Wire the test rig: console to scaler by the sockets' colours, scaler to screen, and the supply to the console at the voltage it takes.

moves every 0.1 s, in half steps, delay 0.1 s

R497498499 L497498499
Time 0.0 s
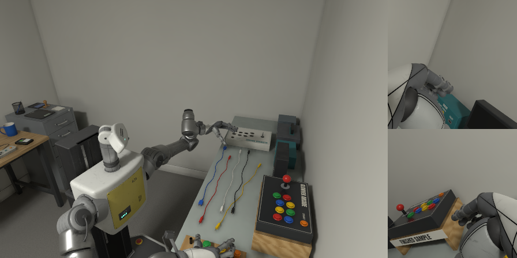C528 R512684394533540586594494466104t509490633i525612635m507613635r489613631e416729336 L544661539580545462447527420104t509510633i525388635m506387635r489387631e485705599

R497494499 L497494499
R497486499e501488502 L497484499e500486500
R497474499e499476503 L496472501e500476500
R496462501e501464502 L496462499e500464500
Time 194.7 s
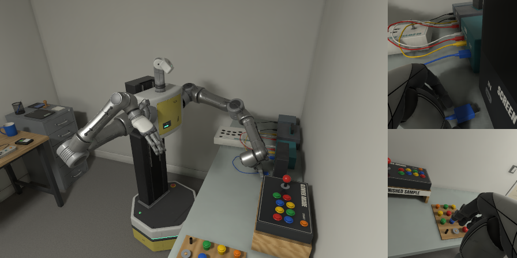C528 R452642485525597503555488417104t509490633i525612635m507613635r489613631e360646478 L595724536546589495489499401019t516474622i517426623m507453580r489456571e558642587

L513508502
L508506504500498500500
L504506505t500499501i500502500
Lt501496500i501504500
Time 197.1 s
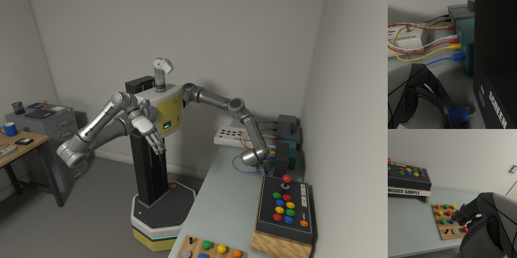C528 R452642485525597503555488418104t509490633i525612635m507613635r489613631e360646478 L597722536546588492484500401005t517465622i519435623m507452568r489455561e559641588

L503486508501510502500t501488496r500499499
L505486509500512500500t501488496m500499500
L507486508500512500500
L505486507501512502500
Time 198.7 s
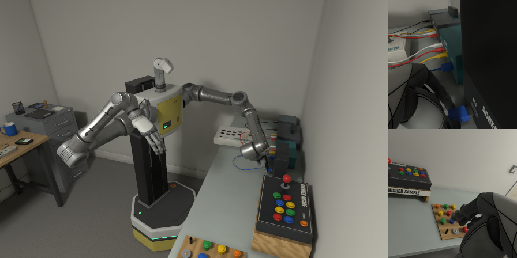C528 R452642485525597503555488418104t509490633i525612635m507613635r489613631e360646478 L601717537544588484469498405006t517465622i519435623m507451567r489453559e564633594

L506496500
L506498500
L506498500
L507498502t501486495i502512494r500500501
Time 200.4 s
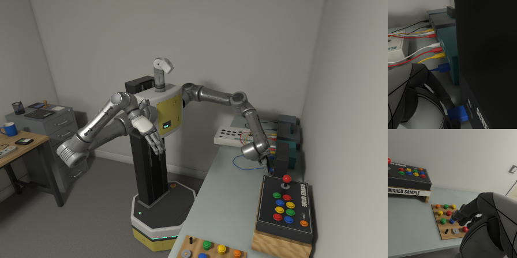C528 R452642485525597503555488418104t509490633i525612635m507613635r489613631e360646478 L602717536545588484469499405006t517465622i519435623m507451567r489453560e563634593

L513502500t503469485
L515502499504500499500t503470485
Lt503470485
L514502497498500501500t503470486i506529481
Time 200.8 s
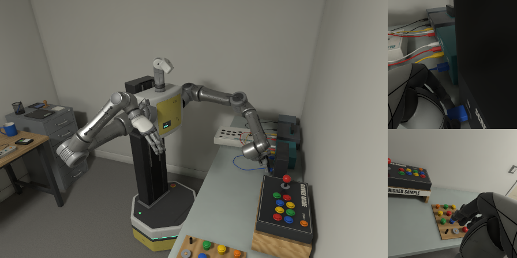C528 R452641485525597503555488418104t509490633i525612635m507613635r489613631e360646478 L603717536545588483469498405006t517465621i518435623m507451567r489453560e563634593

L516500498494500502500t503470486
L516500498t503470486
L516500498501500497500t503470486
L512500498502500499500t503470486
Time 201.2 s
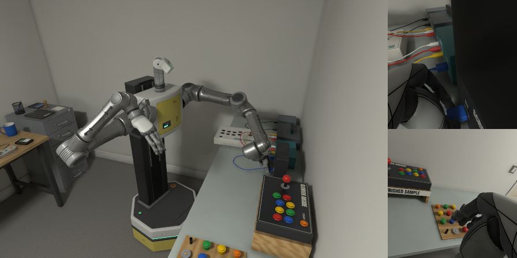C528 R452641485525597503555488418104t509490633i525612635m507613635r489613631e360646478 L604717535544588482469496405005t517465621i519435623m507451567r489453560e563635594

Lt503470486
Lt503470486
Lt503470486
Lt503470486
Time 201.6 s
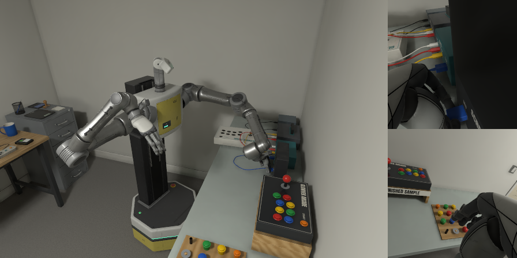C528 R452642485525597503555488418104t509490633i525612635m507613635r489613631e360646478 L604717535545588483469497405005t517465621i519435623m507451567r489453560e563635593

Lt503470486
L511500500t503470486
L507500502t503470486
L503500501t502484494i503516492
L501500502t500499500i500501500
L499500503t500501500i500499500
L499500503t500501500
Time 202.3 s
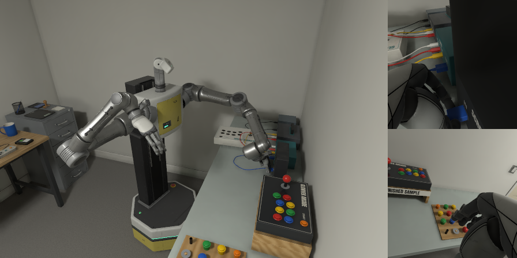C528 R452642485525597503555488418104t509490633i525612635m507613635r489613631e360646478 L604717535545588483469497405007t517466622i519434623m507451567r489453560e563634593

L497500503t500501500
L495498504i500499500
L495490504t499505500i499495500m500500501
L496480506t499507500i498493500m500501505r500502505
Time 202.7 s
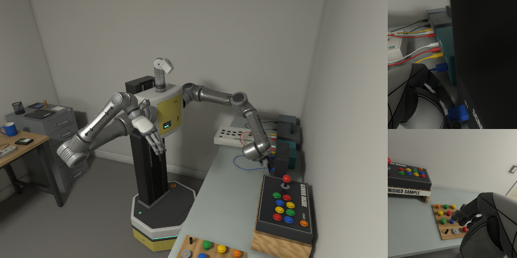C528 R452642485525597503555489417104t509490633i525612635m507613635r489613631e360646478 L603717535545588483469498405010t517467622i519432623m507451567r489453560e563634594

L494466506t499505500m500502508r500503507
L488452508m500502508r500503507
L478448523500492500500i500500501m500501507r500501506
L463452545500480500500i500501500m500500505r500500504
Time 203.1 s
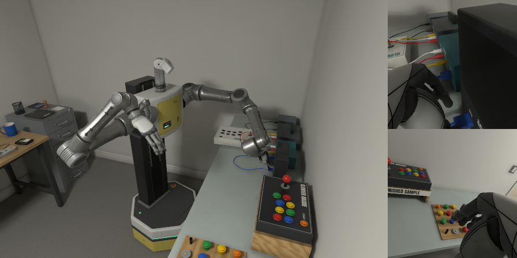C528 R452642485525597503555489417104t509490633i525612635m507613635r489613631e360646478 L601709537545588483469497405017t516473622i517426623m507453576r489457568e564629595

L451462566502470499500
L446472581502466499500e513470529
L442482588503468501500t499504500i499496500r500500501e507456527
L439486592503470501500t499507500i499492500e505454526
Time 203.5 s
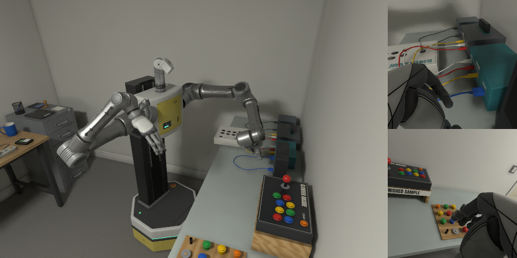C528 R452642485525597503555489418104t509490633i525612635m507613635r489613631e360646478 L591701551548587493490497401017t516473622i517426623m507453580r489456571e567621602

L439486592503470501500t498510502i499490502e504454528
L439488592503470501500t498511506i499489506e504462530
L441490591501470502500t497511509i500491508e511474536
L441494591501472504500t498509507i500493506e515486543
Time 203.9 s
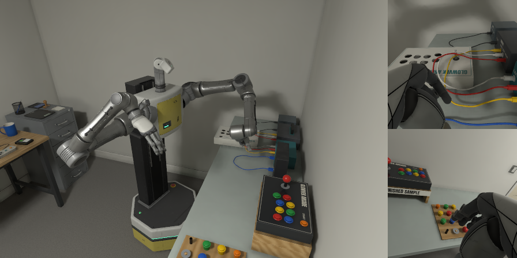C528 R452642485525597503555489418104t509490633i525612635m507613635r489613631e360646478 L577699571549587503510498401035t514485626i516413628m507453580r489457571e568610609

L440496593503472503500t499504503
L440496593503472501500
L441496591503472501500
L441498591503472501500
